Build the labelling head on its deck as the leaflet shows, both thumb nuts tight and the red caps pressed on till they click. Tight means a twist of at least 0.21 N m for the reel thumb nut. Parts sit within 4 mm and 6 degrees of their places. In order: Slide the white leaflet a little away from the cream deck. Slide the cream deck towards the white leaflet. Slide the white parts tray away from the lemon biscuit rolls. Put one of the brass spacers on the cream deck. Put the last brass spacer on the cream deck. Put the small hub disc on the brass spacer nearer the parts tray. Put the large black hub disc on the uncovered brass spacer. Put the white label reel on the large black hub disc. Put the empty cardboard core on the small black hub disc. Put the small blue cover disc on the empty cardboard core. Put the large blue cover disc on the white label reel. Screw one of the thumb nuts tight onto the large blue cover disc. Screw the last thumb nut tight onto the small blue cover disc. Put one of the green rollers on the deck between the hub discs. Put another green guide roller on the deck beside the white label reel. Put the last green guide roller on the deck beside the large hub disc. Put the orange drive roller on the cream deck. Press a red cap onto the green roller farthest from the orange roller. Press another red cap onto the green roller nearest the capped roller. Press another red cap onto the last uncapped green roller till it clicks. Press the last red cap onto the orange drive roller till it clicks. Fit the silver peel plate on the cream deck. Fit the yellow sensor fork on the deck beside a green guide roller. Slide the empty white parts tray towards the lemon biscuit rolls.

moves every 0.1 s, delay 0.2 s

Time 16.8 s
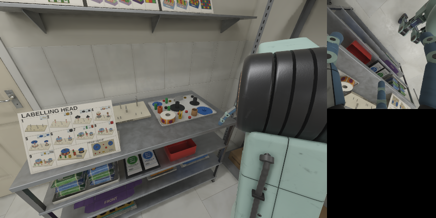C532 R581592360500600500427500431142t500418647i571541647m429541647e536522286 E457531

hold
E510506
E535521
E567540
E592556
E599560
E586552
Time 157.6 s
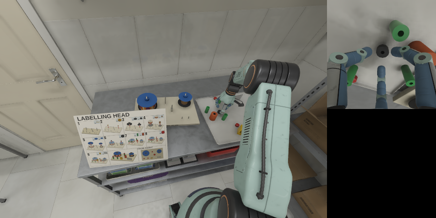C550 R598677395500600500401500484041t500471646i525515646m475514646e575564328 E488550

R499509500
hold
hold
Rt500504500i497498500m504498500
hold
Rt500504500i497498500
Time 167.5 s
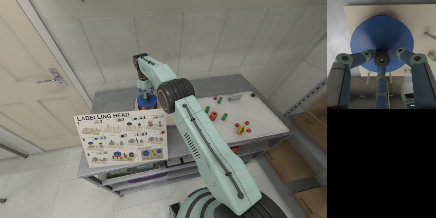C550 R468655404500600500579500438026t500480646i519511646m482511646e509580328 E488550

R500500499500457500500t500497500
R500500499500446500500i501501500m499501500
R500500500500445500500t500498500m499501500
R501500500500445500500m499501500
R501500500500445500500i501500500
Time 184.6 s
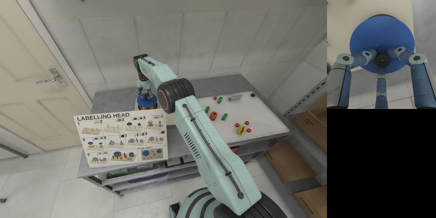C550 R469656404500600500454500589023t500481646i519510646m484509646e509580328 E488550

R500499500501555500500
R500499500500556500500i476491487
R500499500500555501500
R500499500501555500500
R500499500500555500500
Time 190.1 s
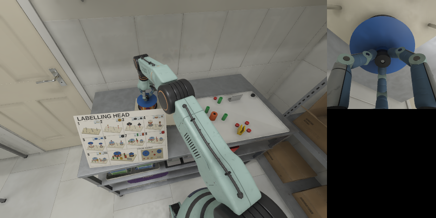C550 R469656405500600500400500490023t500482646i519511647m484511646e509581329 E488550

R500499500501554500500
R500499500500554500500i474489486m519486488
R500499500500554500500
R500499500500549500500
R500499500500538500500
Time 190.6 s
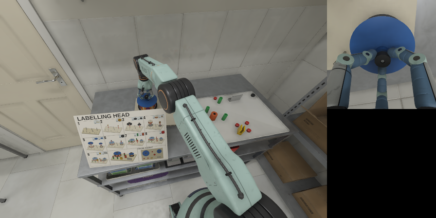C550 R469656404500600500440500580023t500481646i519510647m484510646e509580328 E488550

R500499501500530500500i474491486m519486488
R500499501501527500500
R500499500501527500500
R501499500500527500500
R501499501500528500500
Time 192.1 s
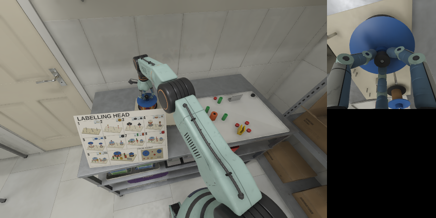C550 R469657404500600500565500576023t500481646i519508646m485511646e509580328 E488550

R500499500500509500500
R501499500500510500500
R501499501500510500500t501517491i472497486m516480487
R501499501500510500500
R500500500500496500500
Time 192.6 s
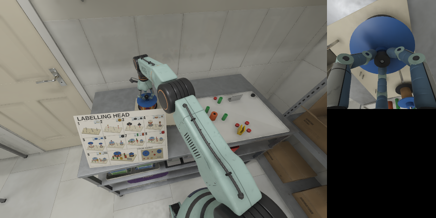C550 R469657404500600500576500565023t500481646i519509646m485511646e509580328 E488550

Rt501518491i472499486m515479487
Rt501518492i474496487m517481487
R501500499500501500500
Rt501517492i477493488m519482487
R501500499500504500500
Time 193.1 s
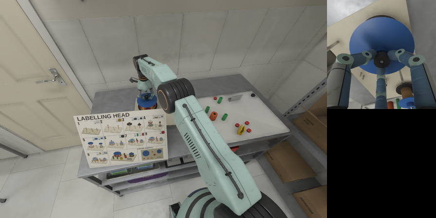C550 R468657404500600500575500566023t500481646i515513646m482509646e509580328 E488550

R501500499500511500500
R501500499500512500500
hold
hold
Rt501513494i483493492m514486491
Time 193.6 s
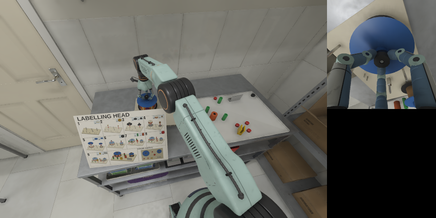C550 R468657404500600500582500557023t500481646i516512646m483510646e509579328 E488550

Rt500505498i494498497m505495497
Rt500499500i501501500m499500500
Rt500497500i502502500m497501500
Rt500495500i503503500m495502500
R500500500t500493500i504503500m494503500
Rt500495500i504502500
Ri503500500
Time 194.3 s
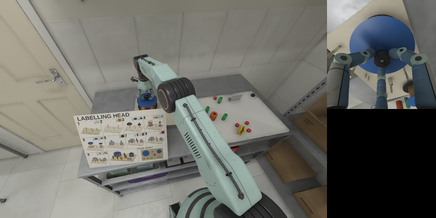C550 R469657404500600500583500556034t500475647i521514647m479512646e509579328 E488550

Ri501499500
hold
hold
R502487500
R506474501t500499500i501500500
R520468502500494500500
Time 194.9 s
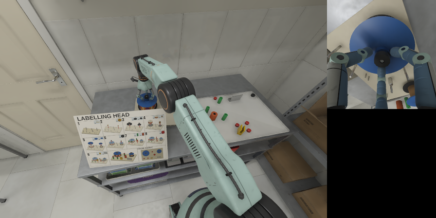C550 R469653404500600500583500556039t500473647i523514647m476514646e509578328 E488550

R535472504500486500500
R549482506500480500500
R558495506499476499500
R561502507499475499500
R560504507500475500500
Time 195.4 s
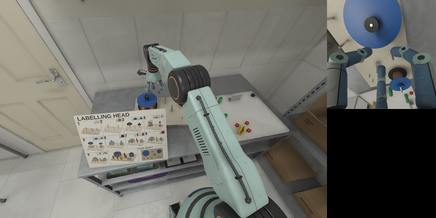C550 R489643407500600500564500577040t500472647i524514647m476514646e520565327 E488550

R560505507500476500500
R560505506500476500500
R561505507500476499500
R561504507500476499500
R560504507500476500500
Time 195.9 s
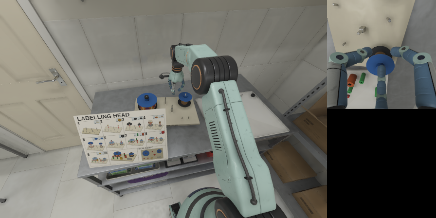C550 R523646411500600500523500597040t500472647i524514647m476514646e537559328 E488550

R560505507500476500500
R560505507500475499500
R560505507500475499500
R561505507500476499500
R560505507500476500500
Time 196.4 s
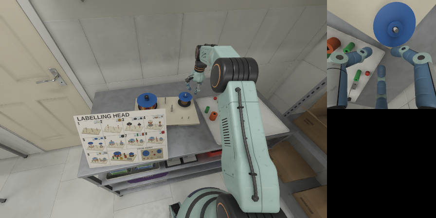C550 R556648415500600500477500597040t500472647i524514647m476514646e553563331 E488550

R556507506500475500500
R551510505501476499500
R541515505501482499500
R530520504500490500500
R518522502500495500500
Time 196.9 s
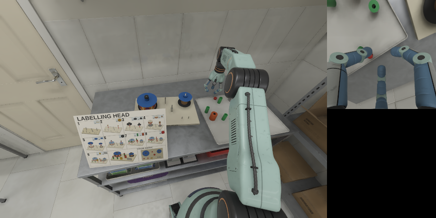C550 R584653419500600500439500579040t500472647i524514647m476514646e567575335 E488550

R507519501
R502511500
R500504500
hold
hold
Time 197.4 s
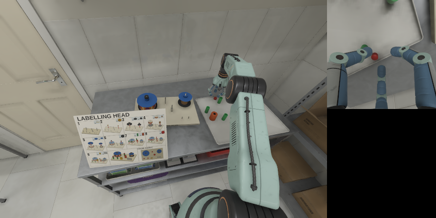C550 R589661419500600500435500576040t500472647i524514647m476514646e570581336 E488550

hold
B500498500
B500495500
B500491500
B500487500
B500484500
B500481501
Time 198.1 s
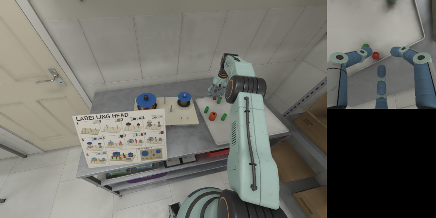C550 R589661419500600500436500576040t500472647i524514647m476514646e571581336 E488550

B500478501
B500475500
B500472500
B500470501
B499468501
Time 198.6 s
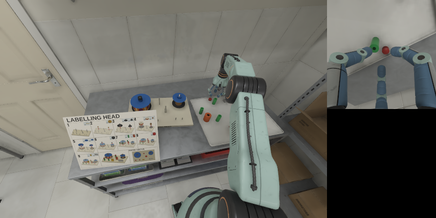C550 R589661419500600500436500576040t500472647i524514647m476514646e572581336 E488550

B499466501
B500464501
B500463501
B500462500
B500461500
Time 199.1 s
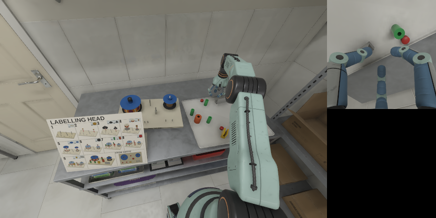C550 R589661419500600500436500576040t500472647i524514647m476514646e572581337 E488550

B500461501
B500462501
B500462501
B499463501
B499464501
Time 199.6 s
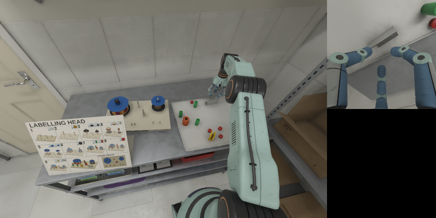C550 R589661419500600500436500576040t500472647i524514647m476514646e572581336 E488550

B500465500
B500467500
B500470501
B500473501
B500475500
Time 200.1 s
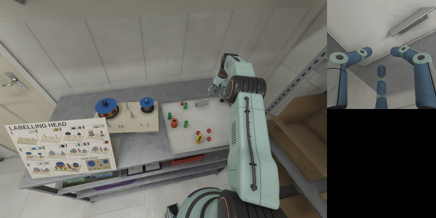C550 R589661419499600500436499576040t500472647i524514647m476514646e571581336 E488550

B500477500
B500480500
B500484501
B500487501
B500490500
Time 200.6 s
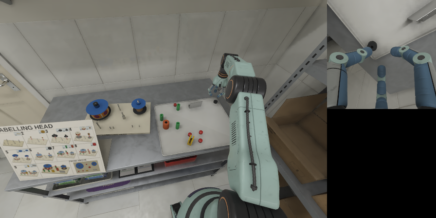C550 R589661419499600500435499576040t500472647i524514647m476514646e570581336 E488550

B500494500
hold
hold
hold
hold
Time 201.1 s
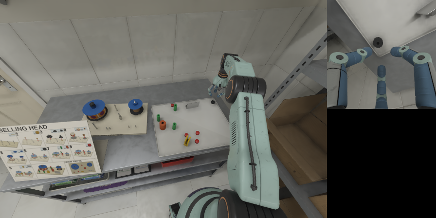C550 R589661419500600500435500576040t500472647i524514647m476514646e570581336 E488550

hold
hold
hold
R505508499500501500500
R510516498
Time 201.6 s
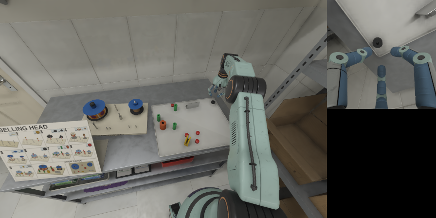C550 R589661419500600500436500576040t500472647i524514647m476514646e570581336 E488550

R510522497
R506522498
R502520500
R500515500
R500508500
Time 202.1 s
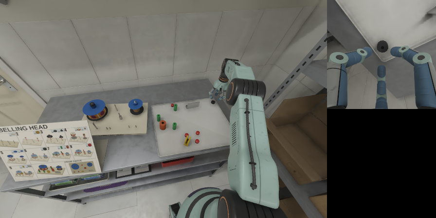C550 R593670418499600500436500577040t500472647i524514647m476514646e572587337 E488550

R500503500
hold
hold
R495509500
R491518501
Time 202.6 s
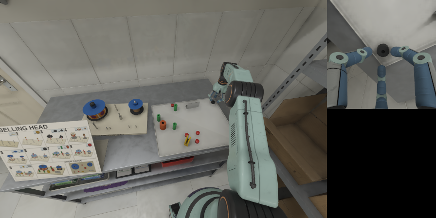C550 R593674418500600500436500577040t500472647i524514647m476514646e572588337 E488550

R493521501
R499517501
R501510499
hold
hold
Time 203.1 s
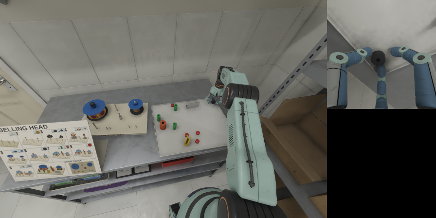C550 R590682418500600500436500577040t500472647i524514647m476514646e571592338 E488550

Rt500505500i496498500m504498500
hold
Rt500505500i496498500m504498500
Rt500505500i496497500m504498500
Rt500499500i496497500m499500500
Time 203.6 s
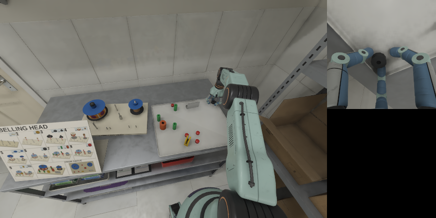C550 R590682418500600500436500577033t500476647i521512647m479513646e571592338 E488550

Rt500499500i496497500
Ri495498500
Ri495498500
Ri495498500
Ri495497500
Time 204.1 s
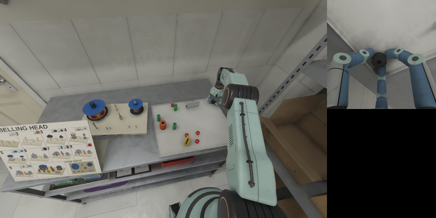C550 R590682418500600500436500577029t500476647i516509647m478513647e571592338 E488550

Ri495497500
Rt500503499i497498498m503498499
Rt500506498i494497496m507496498
Rt500505498i496498497m506497498
Ri495498497m507497497
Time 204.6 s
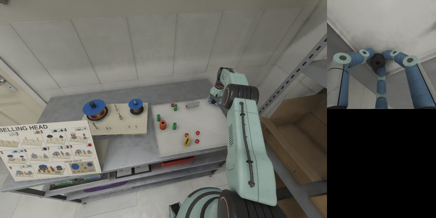C550 R590682418500600500436500577024t500477646i511506646m478512647e571592338 E488550

Rt500505498i495497497m508496497
Ri494497497m508495497
hold
Rt500505498
R499500500
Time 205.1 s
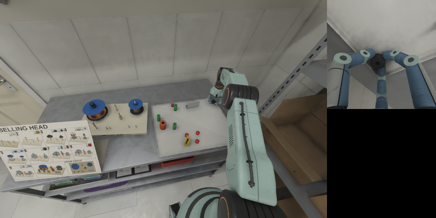C550 R590682418500600500436500577023t500478646i511506646m479512646e571592338 E488550

R497500500
R495500500
R494500500
R494500500t500504499i495498498m506496498
R496500500t500501499i498499499m502499499
Rt500499500i501501500m499501500
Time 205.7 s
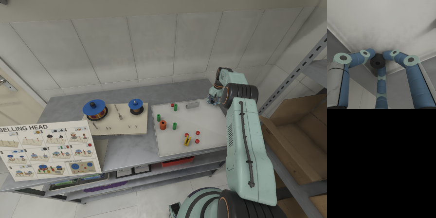C550 R588682418500600500436500577023t500478646i511506646m479513646e570591338 E488550

Rt500497500i503502500m497502500
Rt500495500i504503500m496502500
hold
Rt500499500i510506500m499500500
Rm501499500
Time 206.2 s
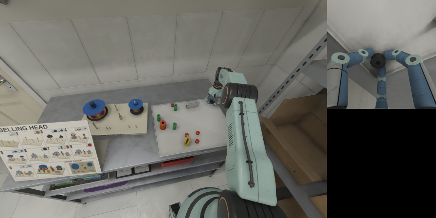C550 R587682418500600500436500577033t500473646i514508646m475515647e570591338 E488550

R501500500m502499500
R504500501
R507499501
R506499501t500499500
hold
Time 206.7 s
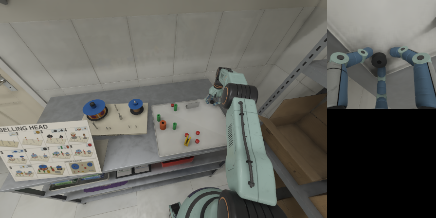C550 R589682419500600500436500577038t500473646i523513646m477514647e571592338 E488550

hold
Rt500504500i497498500m504497500
R500500500
Rt500504500m504497500
Rt500504500i497498500m504498500
Rt500504500i497498500m504498500
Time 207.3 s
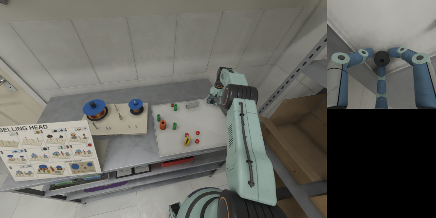C550 R590682419500600500436500577032t500476646i521512646m480512647e571592338 E488550

Rt500504501i497498501m505498500
Rt500501500i498500500m503499499
Rt500504498i494497497m507496497
Rt500507496i490495494m510494494
Rt500508496i489494494m511494494
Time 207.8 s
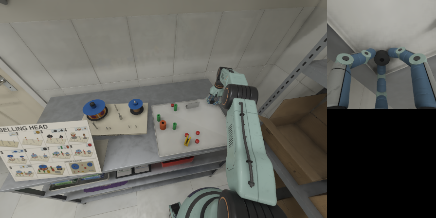C550 R590682419500600500436500577027t500479647i519511647m482510647e571592338 E488550

Ri490495495
Ri491495496
hold
hold
R497487499
R492475499500499500500
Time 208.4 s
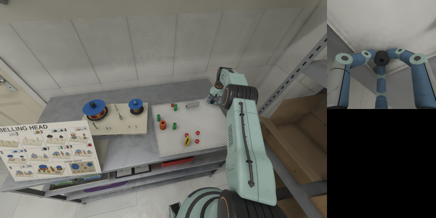C550 R590682419500600500436500577025t500480646i518511646m483509646e571592338 E488550

R484472498500490500500
R476476497499479500500
R471478497499471500500
R468481496500465500500
R464484495500463500500
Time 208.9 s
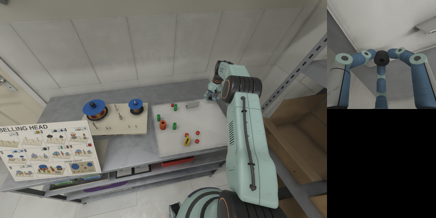C550 R580669417500600500418500557025t500480646i518510646m483509646e565579336 E488550

R461484495500463500500
R459484495499462500500
R459484495499462500500
R460485495499463500500
R461485495500463501500
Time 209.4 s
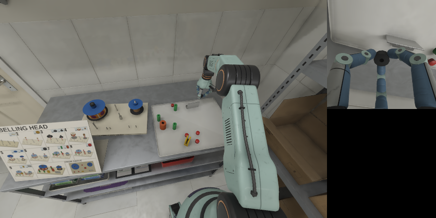C550 R559660414500600500401500489025t500480646i518510646m483509646e554567333 E488550

R461485495500463501500
R460484495500463500500
R460485495499463500500
R460485495499463500500
R463486495500465500500i492494496m511496495
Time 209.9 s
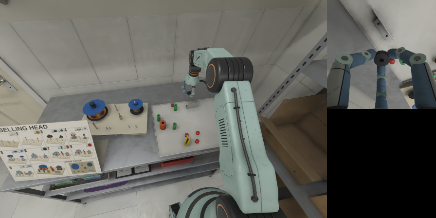C550 R537652411500600500432500427025t500480646i518510646m483509646e543560330 E488550

R466487495500468501500
R472489496500474501500
R480492498500481500500
R489496499500490500500
hold
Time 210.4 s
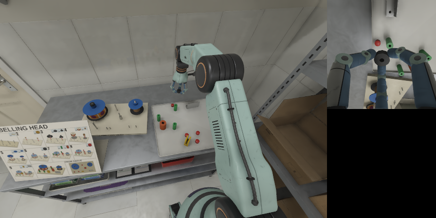C550 R520645409500600500480500402025t500480646i519510646m483510646e535558327 E488550

R500500500
hold
hold
Ri490495496m510494495 B500502500
B500506500
B500511500
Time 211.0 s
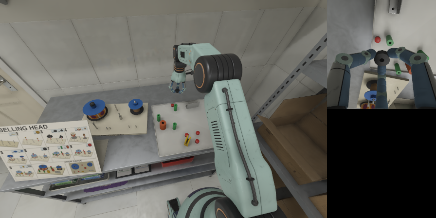C550 R519645409500600500482500402025t500480646i519510646m483510646e535558327 E488550

B500516500
B501520500
B501523499
B501526499
B500529499
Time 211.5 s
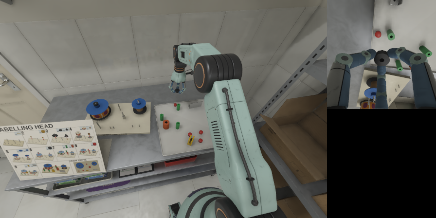C550 R519645409500600500482500402025t500480646i519510646m483510646e534558327 E488550

B500532500
B501534500
B501535500
B501537499
B501538499
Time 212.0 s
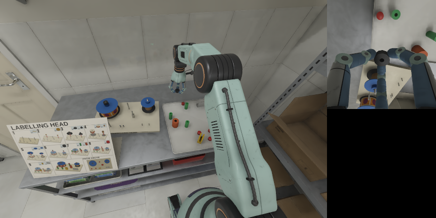C550 R520645409500600500482500402025t500480646i519510646m483510646e533558327 E488550

B501538499
B501537500
B501536500
B500534499
B500532499
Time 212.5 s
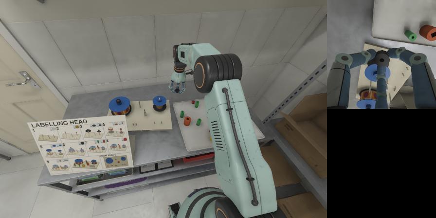C550 R520645409500600500482500402025t500480646i519510646m483510646e533558327 E488550

B501530500
B501527500
B500524499
B500520499
B500517500
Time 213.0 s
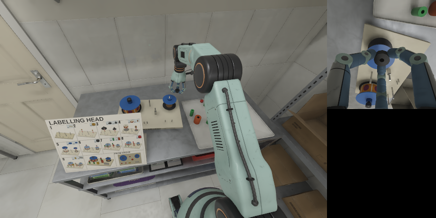C550 R520645409500600500482500402025t500480646i519510646m483510646e536558327 E488550

B501512500
B501507500
hold
hold
hold
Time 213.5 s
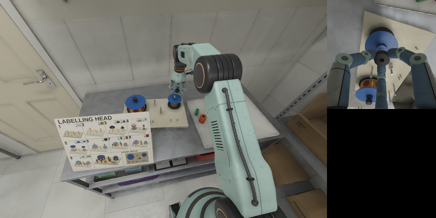C550 R520645409500600500482500402025t500480646i519510646m483510646e536558327 E488550

hold
hold
R495505499
R491509498500499500500
R493507498
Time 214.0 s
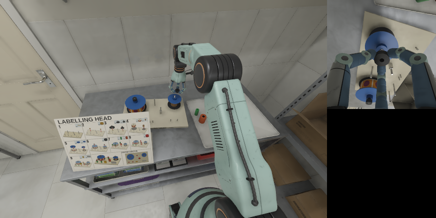C550 R519645409500600500482500402025t500480646i519510646m483510646e535558327 E488550

hold
hold
hold
hold
hold
